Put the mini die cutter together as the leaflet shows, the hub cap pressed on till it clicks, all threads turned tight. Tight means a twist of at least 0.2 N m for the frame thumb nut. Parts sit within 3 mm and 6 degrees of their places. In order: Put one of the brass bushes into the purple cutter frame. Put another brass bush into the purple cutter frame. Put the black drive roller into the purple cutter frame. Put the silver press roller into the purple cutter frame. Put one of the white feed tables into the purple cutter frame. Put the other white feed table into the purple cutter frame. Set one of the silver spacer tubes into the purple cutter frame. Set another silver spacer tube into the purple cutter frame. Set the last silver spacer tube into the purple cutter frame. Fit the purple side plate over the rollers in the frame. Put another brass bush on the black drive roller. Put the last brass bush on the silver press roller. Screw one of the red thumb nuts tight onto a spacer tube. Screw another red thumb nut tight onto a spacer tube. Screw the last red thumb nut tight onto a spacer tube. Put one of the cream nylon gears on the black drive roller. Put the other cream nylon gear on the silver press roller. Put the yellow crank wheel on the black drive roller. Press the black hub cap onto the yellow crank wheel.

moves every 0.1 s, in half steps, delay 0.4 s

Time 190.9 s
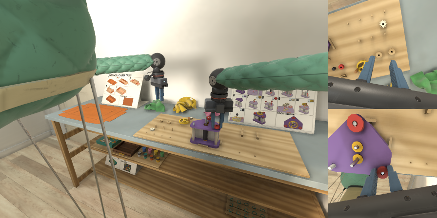C520 R556585410501600500597500477023e603502296 L490569471500600500443500582033e363512464

R490496500500622500500
R490496500500622500500
R492496500502624500500
R494496501502622500500
R494496501500626500500
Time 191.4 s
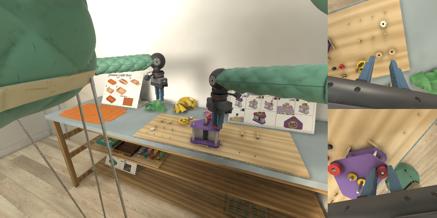C520 R556585410501600500527500404023e597511292 L490569471500600500443500582033e363512464

R495496503502626500500
R495496503502624500500e444566495
R495496503502624500500
R495496503502624498500
R496496501502626498500
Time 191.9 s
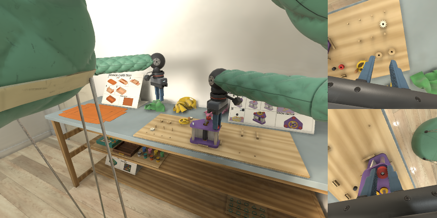C520 R555585410501600499427500432023e590522289 L490569471500600500443500582033e363512464

R496496501502622500500
R496496501502620500500
R496496501502624498500
R496496499500624498500
R496496499500624500500
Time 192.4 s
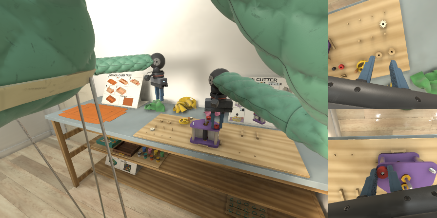C520 R555586410500600499407500536023e575538286 L490569471500600500443500582033e363512464

R496496499502624500500
R496496499502622500500
R496496499500626500500
R496496499500624500510
R496496497502590500500
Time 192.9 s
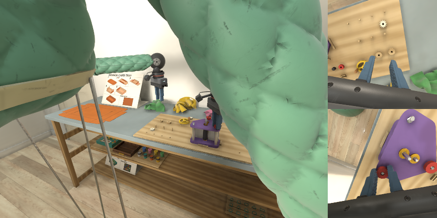C520 R555586410500600499490501599023e550556286 L490569471500600500443500582033e363512464

R496496497502540500500
hold
hold
hold
hold
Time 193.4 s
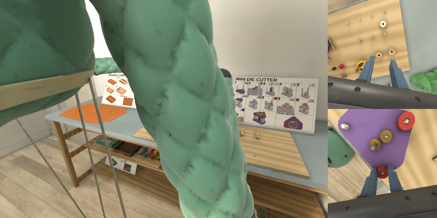C520 R555586410500600500579500562029e519570295 L490569471500600499443500582033e364512464

R498498500500452500500e564482488
R496496499500402500500
R501496496500380500500
R501496496500380500500
R500498498500378500500e626434485
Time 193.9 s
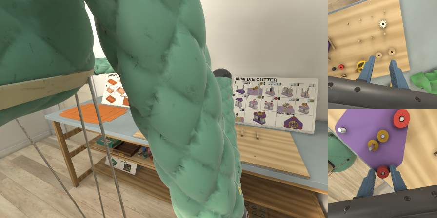C520 R555586410499600501582500558033e518570296 L490569471500600500443500582033e364512464

R498498498500376502500
R498496498500378502500
R496496497500380502500
R498494500500378502500
R498496500500378502500
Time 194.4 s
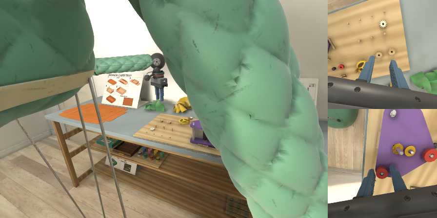C520 R555586410500600500495500600033e548557287 L490569471500600500443500582033e364512464

R498496498500378502500
R498496498500380502500
R498496498500380502500
R498496498502378502500
R496496497502382502500
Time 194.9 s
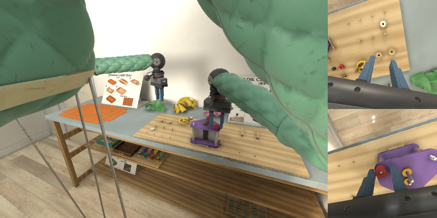C520 R555586411500600499408501540033e574539286 L490569471500600500443500582033e363512464

R498496498500378500500
R498496500500382500500
R498496500500380500500
R498496498500380500500
R496496499500380500500
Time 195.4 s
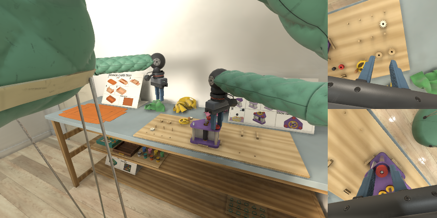C520 R555586410500600500424500435033e589522289 L490569471500600500443500582033e363512464

R498496500500380502500
R496496499500386502500
R498496500500386500500
R498496498500384500500
R498496500500388502500
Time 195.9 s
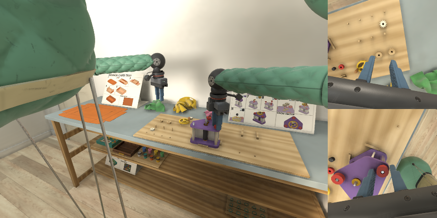C520 R555586410501600500524500403033e598510293 L490569471500600500443500582033e363512464

R498496498500386502467
R498496498502420500500
R496496499502466500500
R496496499500492500500
hold
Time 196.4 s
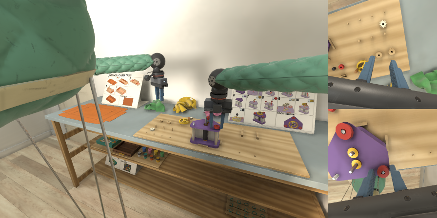C520 R555586410500600500596500473033e603502296 L490569471500600500443500582033e363512464

hold
R494498499500548500500
R494498499500594500500
R494498499500614500500
R494498499500614500500e476542495
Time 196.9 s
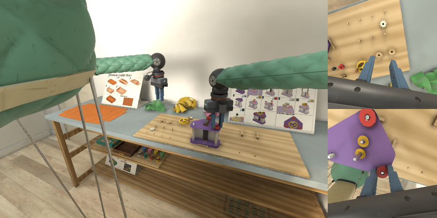C520 R555586410500600501600500509024e604499297 L490569471500600500443500582033e363512464

R494498499500618500500
R494498499500616500500
R492498498500618500500
R492498500500620500500
R492498500500622500500
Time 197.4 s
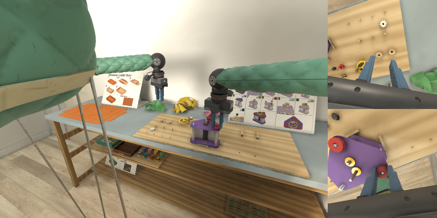C520 R556586410501600500573500431023e601505295 L490569471500600500443500582033e363512464

R492498500500624500500
R494498501500624500500
R493498503502622500500e456560495
R493498503502624500500
R495498503502624500500
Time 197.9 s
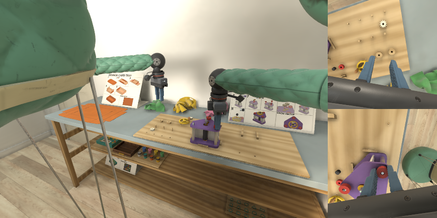C520 R556586410501600499473500404023e595514291 L490569471500600500443500582033e363511464

R495498503500624500500
R495498503500622500500
R496498501502622498500
R496498501502624498500
R496498501502622498500
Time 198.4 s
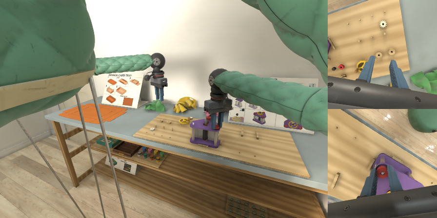C520 R555586410500600499402500481023e585527287 L490569471500600500443500582033e363512464

R496498501502622500500
R498498502502624500500e395578515
R498498500500622500500
R496498499500622500500
R496498499500624500500
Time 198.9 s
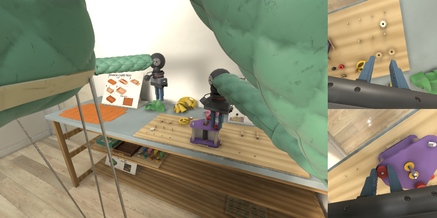C520 R555586410500600499439501579023e568544285 L490569471500600500443500582033e363512464

R496498499502624500500
R496496499502620500510e375552550
R494498499500588500500
R494498499500542500500
hold
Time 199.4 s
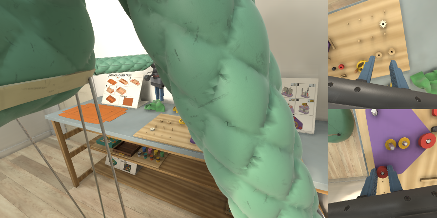C520 R555586410500600500544500590023e539562289 L490569471500600499443500582033e363512464

R500498498
hold
hold
hold
R498496500500450500500
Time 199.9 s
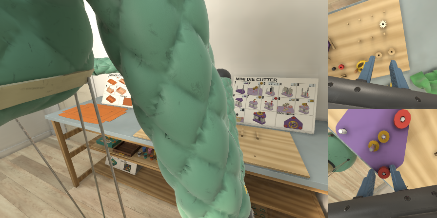C520 R555586410499600500582500557033e520570295 L490569471500600500443500582033e364512464

R498496500500402500500e613460474
R503496496500380500500
R501498496500376500500
R498498498502380502500
R498496498502378502500
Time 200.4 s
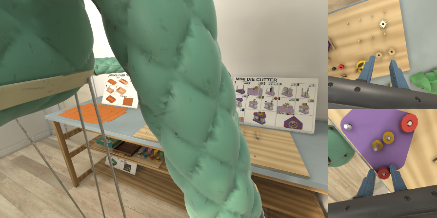C520 R555586411500600500567500574033e523569294 L490569471500600499443501582033e364512464

R498494498500380502500
R496496499500380502500
R496496499500380502500
R498496498500378502500
R500496498500378502500
